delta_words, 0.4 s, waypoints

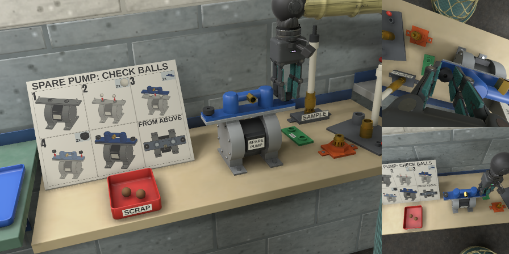R 230 417 1012, 0 100 0, -96 0 -26, 29. Camera 1406, -3 45 89, 100 8 0

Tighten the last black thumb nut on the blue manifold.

R right 1 away 1 cw 49 close 10
